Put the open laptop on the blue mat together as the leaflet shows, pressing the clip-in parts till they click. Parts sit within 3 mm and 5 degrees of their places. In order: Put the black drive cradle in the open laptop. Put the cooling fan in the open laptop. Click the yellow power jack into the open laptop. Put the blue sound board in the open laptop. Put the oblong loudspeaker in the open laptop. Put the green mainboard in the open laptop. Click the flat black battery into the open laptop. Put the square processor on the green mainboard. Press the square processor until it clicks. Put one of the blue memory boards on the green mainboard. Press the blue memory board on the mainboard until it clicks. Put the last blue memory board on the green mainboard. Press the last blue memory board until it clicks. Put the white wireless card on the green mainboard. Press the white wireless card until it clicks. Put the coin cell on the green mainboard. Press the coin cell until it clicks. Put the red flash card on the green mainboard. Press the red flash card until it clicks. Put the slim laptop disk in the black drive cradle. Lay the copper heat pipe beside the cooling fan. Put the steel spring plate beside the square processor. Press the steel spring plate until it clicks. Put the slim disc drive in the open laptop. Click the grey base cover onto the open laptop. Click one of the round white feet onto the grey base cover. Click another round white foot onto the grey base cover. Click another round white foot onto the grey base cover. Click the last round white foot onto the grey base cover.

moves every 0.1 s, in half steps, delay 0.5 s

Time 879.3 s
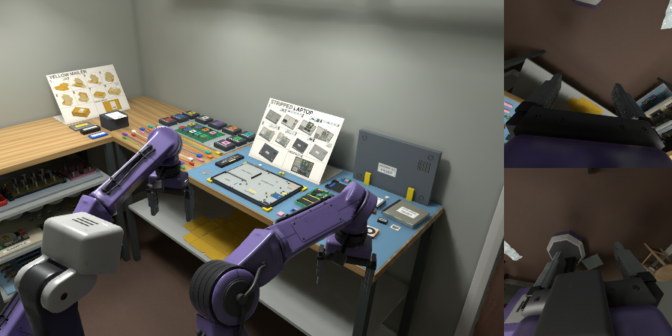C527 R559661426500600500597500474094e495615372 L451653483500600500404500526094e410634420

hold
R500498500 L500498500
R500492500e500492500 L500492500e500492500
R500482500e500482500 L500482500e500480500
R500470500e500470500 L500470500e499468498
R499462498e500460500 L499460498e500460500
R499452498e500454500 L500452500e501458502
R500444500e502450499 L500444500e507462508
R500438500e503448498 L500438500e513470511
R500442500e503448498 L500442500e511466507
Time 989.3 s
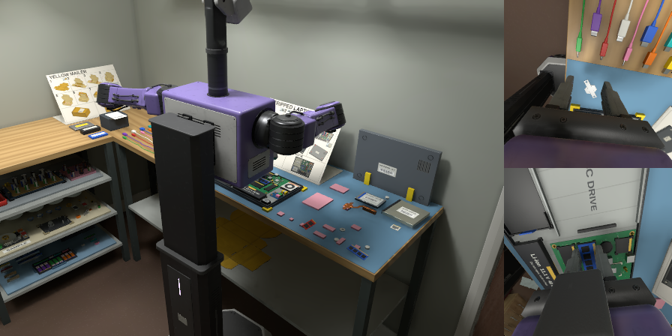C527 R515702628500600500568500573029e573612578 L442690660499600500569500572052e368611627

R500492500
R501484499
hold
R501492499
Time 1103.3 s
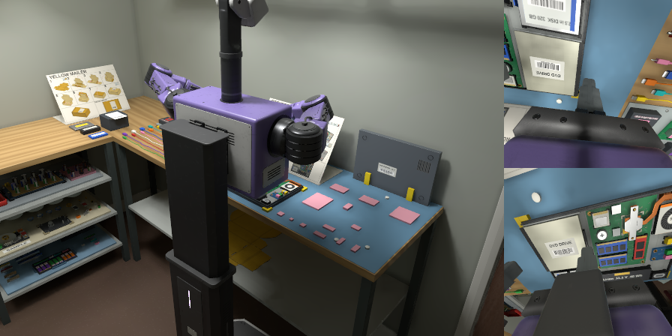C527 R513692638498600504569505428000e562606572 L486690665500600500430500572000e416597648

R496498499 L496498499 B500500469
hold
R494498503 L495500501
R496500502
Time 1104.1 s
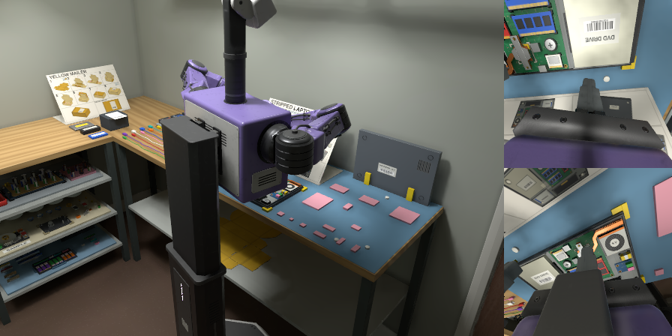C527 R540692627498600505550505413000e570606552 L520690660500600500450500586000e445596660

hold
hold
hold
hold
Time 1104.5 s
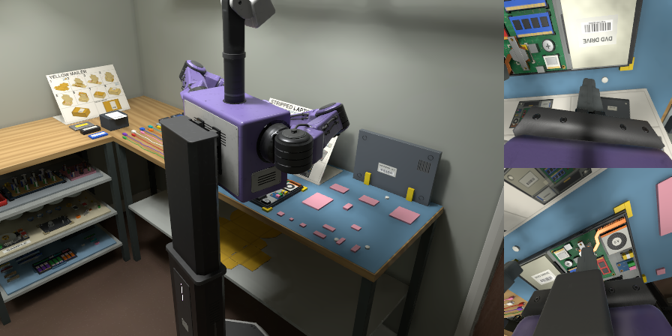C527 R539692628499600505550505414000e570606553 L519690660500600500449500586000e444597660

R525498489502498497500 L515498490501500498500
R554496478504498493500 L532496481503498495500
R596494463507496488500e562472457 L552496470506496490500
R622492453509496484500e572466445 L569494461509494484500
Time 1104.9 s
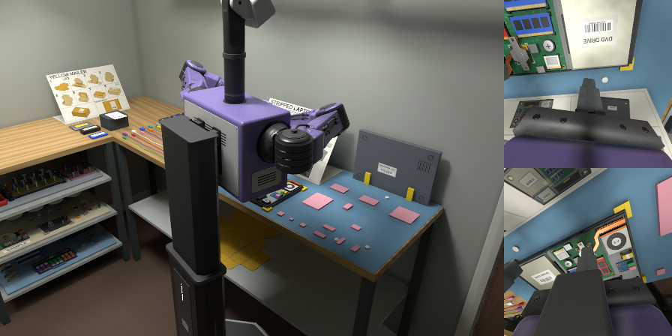C527 R539692628499600505550505414000e570606553 L519690660500600500449500586000e444597660

R638492446511494481500e578464430 L583492453513494482500
R641490445512492479500e573468427 L591490451515492479500
R641490445513490478500 L594490450516492477500
R644490447514490476500 L594490450517492475500
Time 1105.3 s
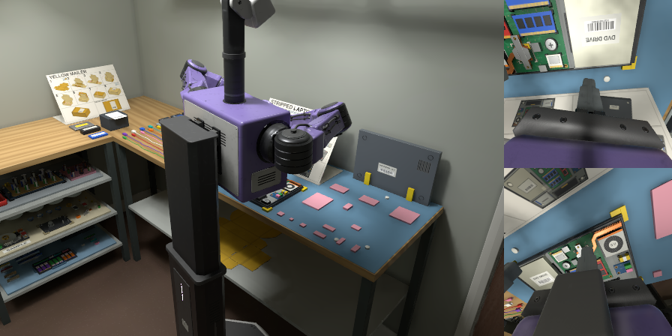C527 R544691626501600506551504414000e575603550 L522690658502600501449500586000e448595660

R642490446517490475500e553472417 L596488454519492472500e581490492
R644490447518492473500e550480414 L596488454519490472500e584494487
R642488446520492474500e546488409 L600488456520490470500e585504485
R642488446521490473500e541496410 L599488458522490471500
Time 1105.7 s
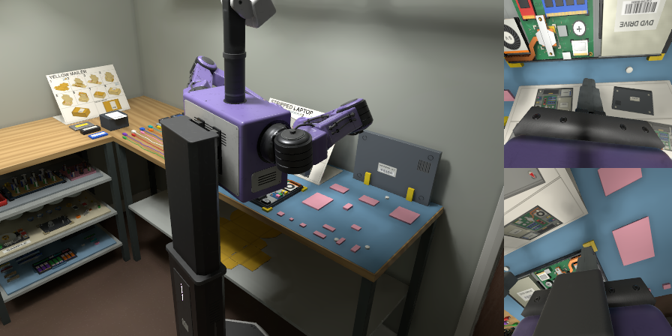C527 R568690616512598514555505417000e588597537 L537688651512599509445499584000e461592661

R642488446521490473500e535500407 L600488463523490472500
R641488448521490473500e530506409 L601486466523490472500
R641486448521490475500e526514408 L601486469523490472500
R641486448521490475500e521522408 L604486473523490472500
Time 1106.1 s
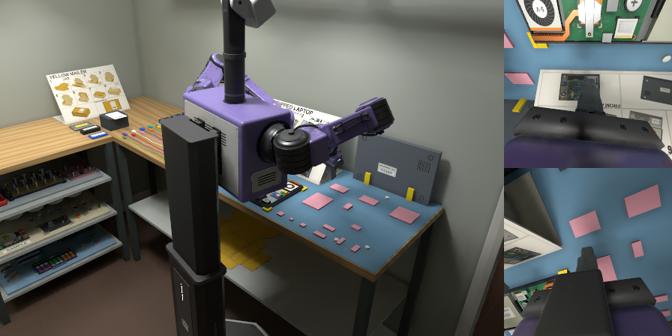C527 R594688607526593525560504420000e598593521 L554687642527594521440499580000e476590658

R642486446521490475500 L605486478523490472500
R642488446520492477500 L605486487524490475500
R641486445519492479500 L605486499522490478500
R640486447519492479500 L601486513521492480500
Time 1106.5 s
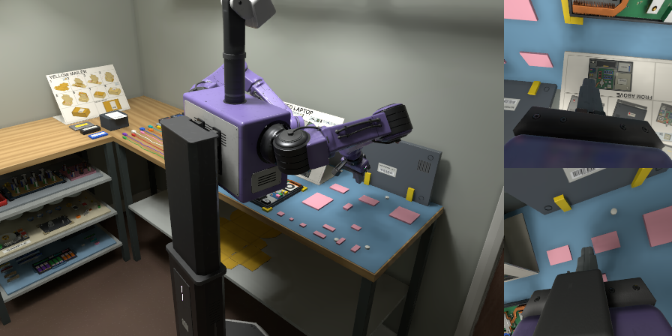C527 R619686598539584539566504425000e603594505 L572685635540584535435499576000e493592653

R635486447518492481500 L591488530517492482500
R629486450516494484500 L575492542516494484500e529534473
R605488459513496489500 L554494546512496488500e520524482
R577492471509498492500 L535496539509498492500e509520492
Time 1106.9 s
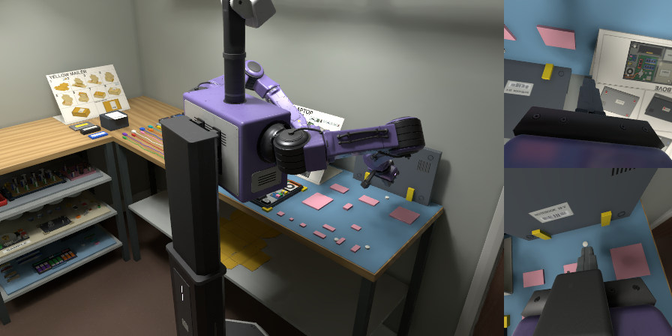C527 R642684589546573550570504429000e605597493 L588683632549573547431499573000e505595646

R542494483 L519496527
R518496492
hold
R499498502500500500500
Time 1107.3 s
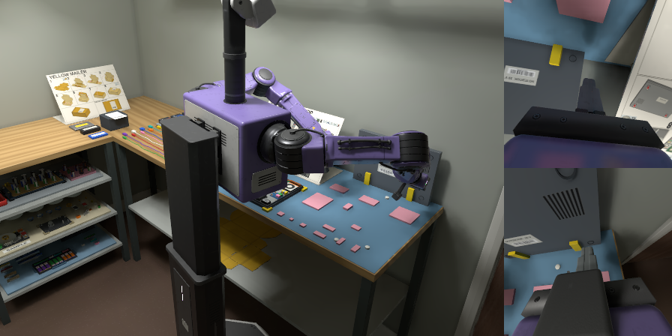C527 R666682580551562560574503433000e606602484 L605681635554562557428499569000e515599637

hold
R500500500
L499500502
hold
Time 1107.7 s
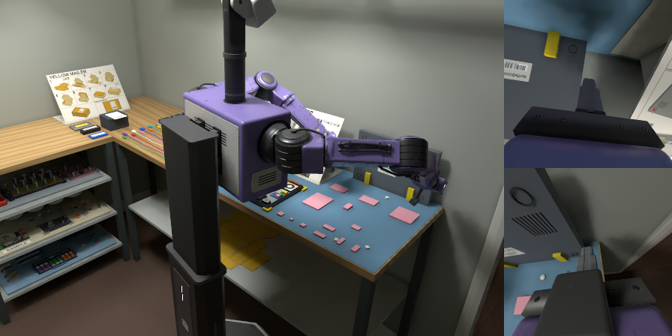C527 R677681576553557563575503434000e606605483 L610681640555557560427499568000e516602636

hold
hold
L499500502
hold
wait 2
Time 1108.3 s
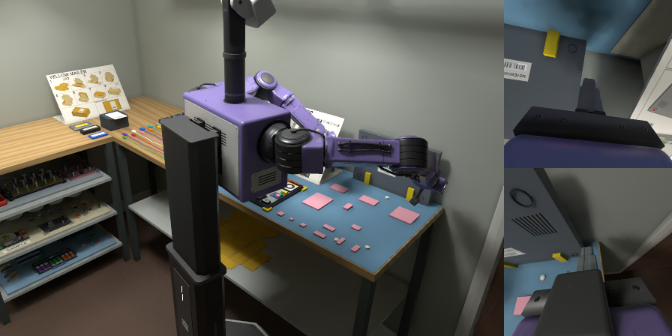C527 R677681576553557563575503434000e606605483 L609680640556557560427499568000e516602636

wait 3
R507510516500498500500 L508510509500498500500
R515520530 L518522520
R524532542 L529532530
R529534545500498500500 L533536535499498502500
R526532538 L529530530
R520524530 L521522524
R507512520 L517512507
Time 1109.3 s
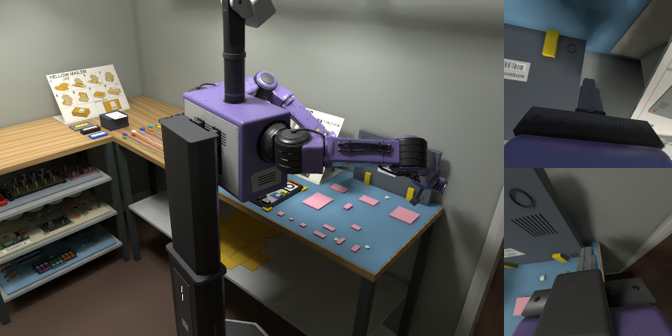C527 R677681577552557563575503434000e606605484 L610681641555557561427499568000e516602636

R495504516 L515504495
R486498515 L515500486
R485498514 L513500486
L510500487
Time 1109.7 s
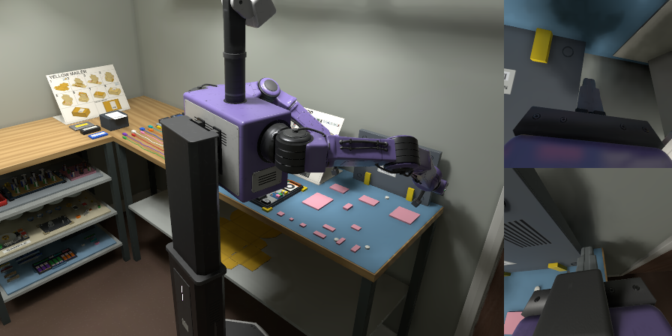C527 R682688585551557564576503435000e605611498 L616688647554558561426498567000e519609632

hold
L508500486
hold
hold
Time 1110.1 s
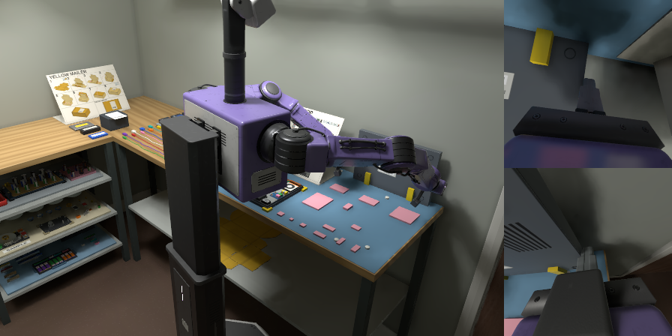C527 R682688587553557563576502435000e605612500 L618688647553558562425498566000e520610630

R485500514
Re500508496
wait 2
R485482517e501494494 L508484486
R485460517e502470489 L510460487
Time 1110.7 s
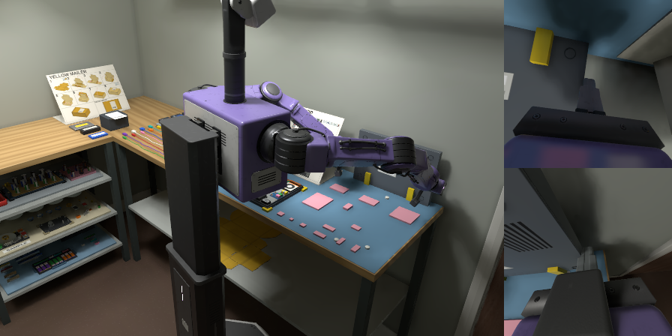C527 R682688586554557562575501434000e605612500 L618688647553558562425498566000e521611630

R484426516e506440490 L510426487
R480402514e500408496 L506400485e486442520
R461406500501496505500 L484404472496504500500e477438528
R429430482498496508500 L454430452492504502500
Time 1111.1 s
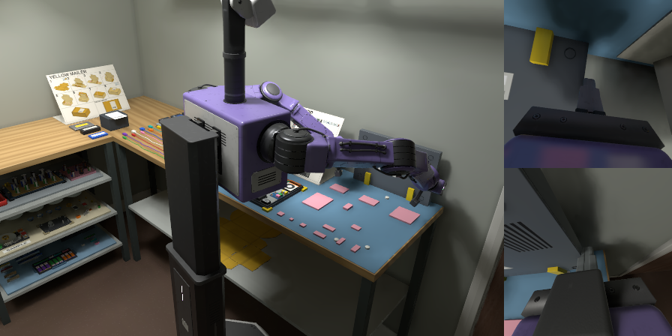C527 R682688586554557562575501434000e605613498 L618688647553558562425498566000e521610630

R399466462488494516500 L426464432484504512500
R382490448481494524500 L408488419477504519500
R375506444475494532500 L400502414469504529500e461460531
R375514444470496536500 L400508417463504532500e461472531
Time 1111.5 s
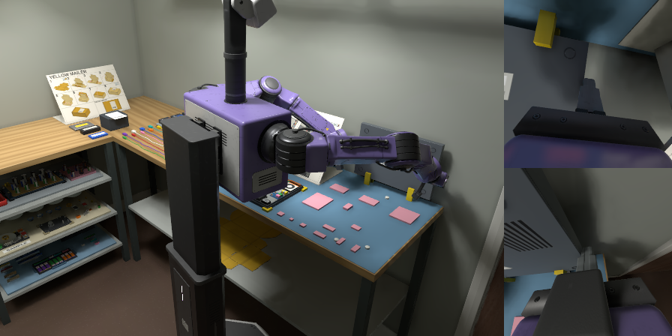C527 R683678587554558562575501434000e606605497 L618678647552558562425498566000e519604632

R381514449468496539500e479440481 L406508422462502533500e462480529
R387512452468496539500e484460479 L413506424459502534500e465484524
R393508454467496541500e489476480 L418502427459502534500e468488523
R394506455467494541500 L422500427459504534500e469492521
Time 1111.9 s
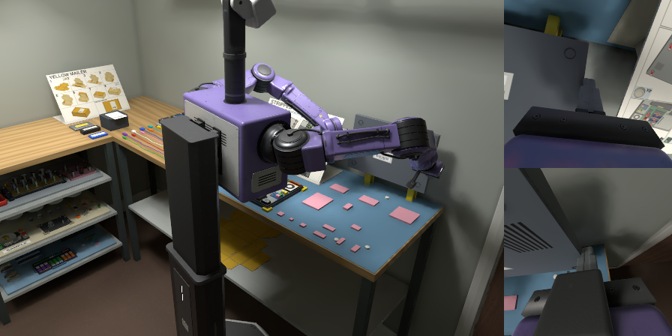C527 R671670579550565557575501433000e605592486 L606670640549565558425498566000e513594638

R396504460468496539500 L424500432459504534500e472498521
R397502466468496539500 L423498437460502532500e472502521
R398500473468498539500 L422498443459502531500e472506521
R398500476467498541500 L422496448458502533500e468510523
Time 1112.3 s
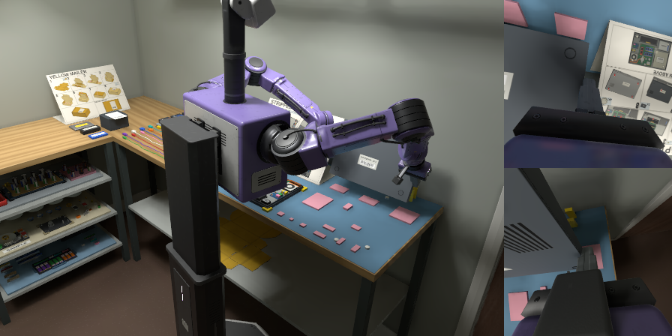C527 R653673567535584541574503432000e601580482 L588672628533584543425496566000e506589644

R395502481469498542500 L423496453458502533500e468514523
R393500484469498542500 L420496458458502533500e465518524
R389500491470498540500 L416496465459500531500e463522525
R387500499468500539500 L412496472459500531500e457524526
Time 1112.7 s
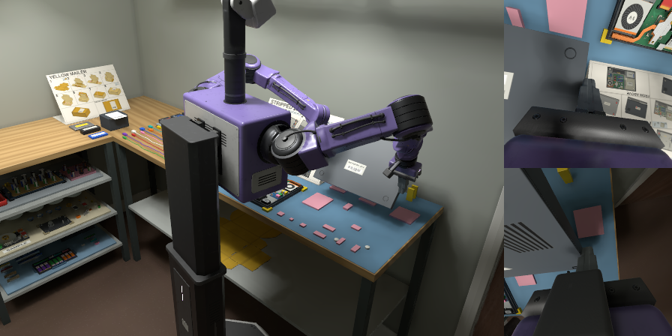C527 R637674557515597521573503432000e599577481 L573673618513596523426495567000e500588648

R379500508468500539500 L406498482459500531500e453524526
R374502517468502539500 L401500491459500531500e443524527
R370504528471502538500 L399500503461498531500e433528528
R368506539475502534500 L396500511463498527500
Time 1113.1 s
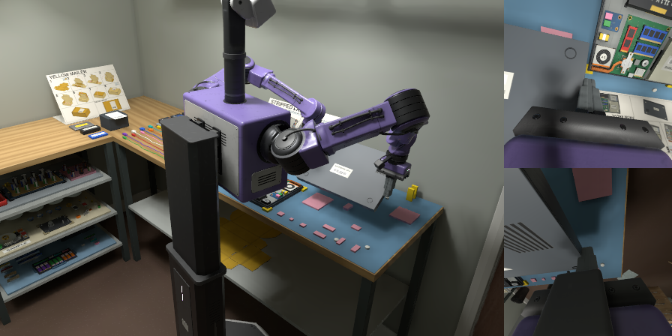C527 R620675551490599496572504431000e599575488 L556673611489599497427494568000e492591653

R370508549484502528500 L396504523473498519500
R371510559 L397510530
R373512567e484512560 L400512541e389518512
R374512573e481512561 L402512545e381522505
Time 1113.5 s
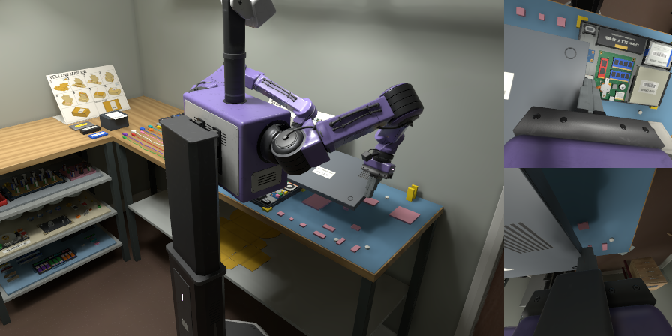C527 R604675550473593476572504430000e599576497 L540674610471593479428494569000e485593657

R379514577e476516565 L405510551e379526497
R381514581e470516571 L409510553
R383514582e467522573 L409512556
R383514582e465528572 L409514556
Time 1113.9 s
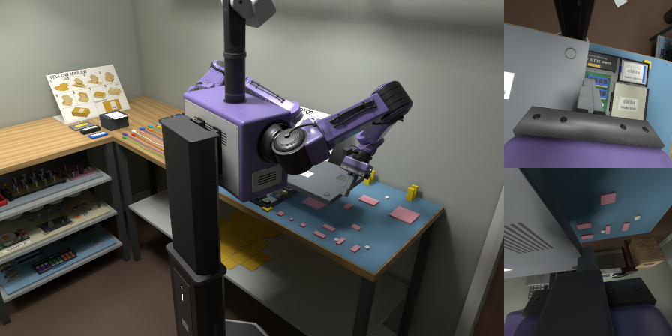C527 R584678555460584463571504430000e597578511 L520675616459584465428494570000e469597661

R383518582 L410518554
R384522580 L410524552
R393532577 L417536547
R402544568e463562559 L427546541
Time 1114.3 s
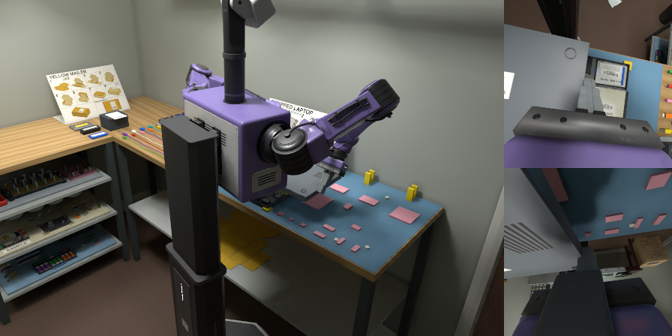C527 R563681568460584463572504430000e591581526 L499678629459584465429494570000e442602660

R426552552 L453554526
R453554533 L480554507
R475538520 L502538492
R485520514 L512518488
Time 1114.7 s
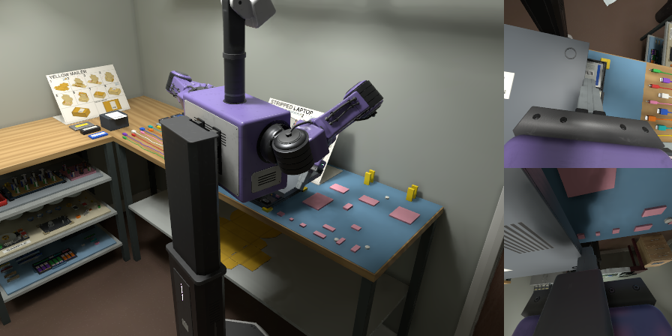C527 R548684579460584463572504430000e585585536 L484682639459584465428494570000e428607654

hold
L511498485
hold
hold
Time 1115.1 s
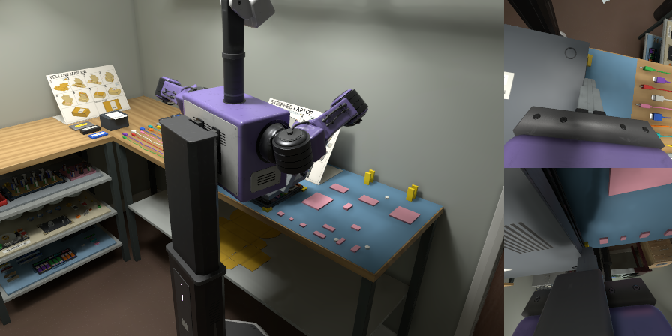C527 R536693586459583463572504430000e580595545 L472691647458584465428494570000e421610650

hold
hold
hold
R484500512504504500500 L509506484494498494500
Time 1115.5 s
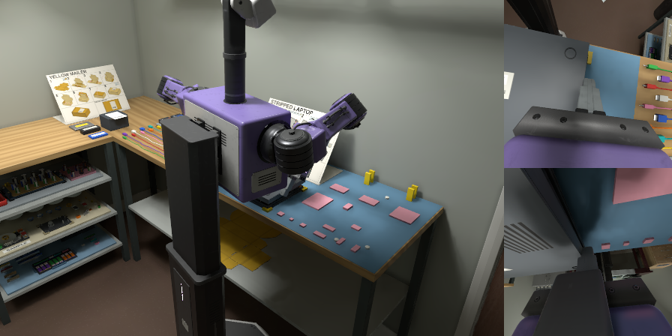C527 R536697587459583463572504430000e579597546 L472694647458584465429493570000e422610651

R484506512 L509516484
R484512512 L509520484494498494500
R483512513 L511518485
R484510512 L511512485
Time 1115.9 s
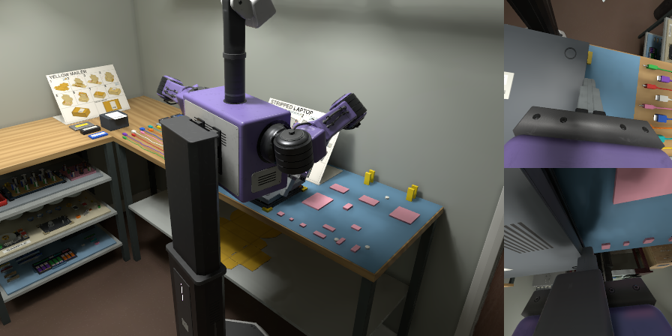C527 R536697587459583463572504430000e579597546 L472694647458584465429493570000e422610651

R486506513 L513506486
R484502519 L512502491
R486498524 L511498497
R484496528 L511498502
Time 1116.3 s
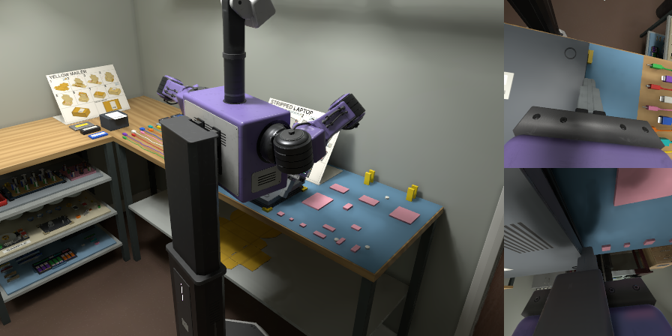C527 R536698586460584463572503430000e578597546 L472697647459584465429494570000e422610651

R486496529 L511498502
R486498524503504502500 L513502498493498496500
R487500522502506504500 L512506495493500496500
R487500522500506504500 L512512495490500497500
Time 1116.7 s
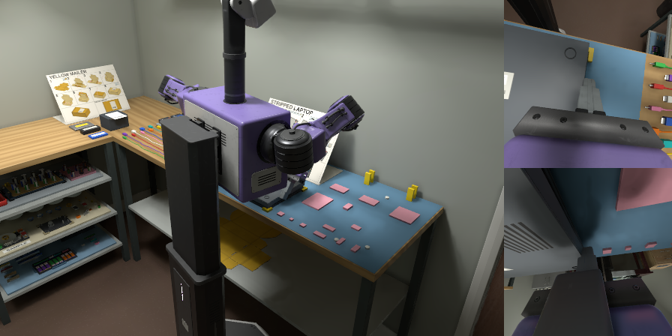C527 R536700587460584463572503430000e578599547 L472699648459584465429494570000e423610652

R487502522500506504500 L513514494490498497500
R487502518 L513512489
R487502514 L514506485495498497500
L513504482
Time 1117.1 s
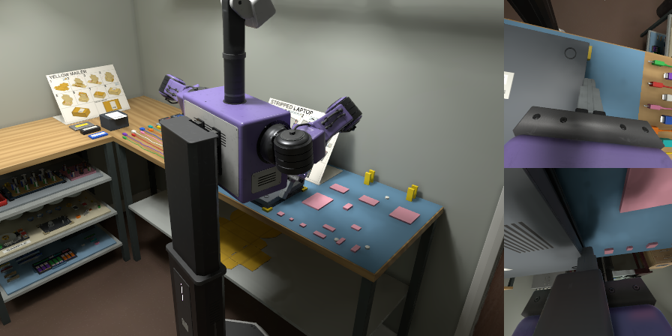C527 R535700588460583462572502431000e576601548 L472699649459584464429495570000e425609653

R487500514
R486498513 L512502484496498495500
hold
hold
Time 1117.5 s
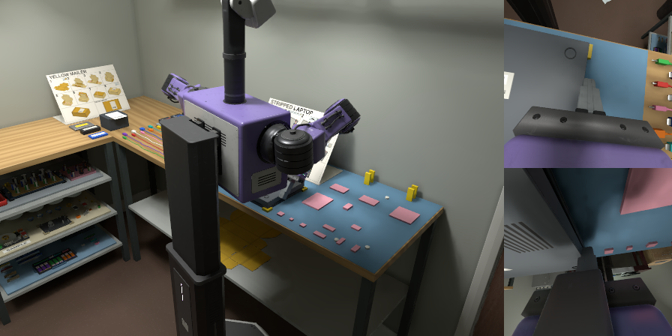C527 R536701588460582460572501430000e576602549 L472701649459583462429497570000e427609654

R486500513 L512506484
R487504511 L513510482
R487508511 L511512481
R486510513 L510516483
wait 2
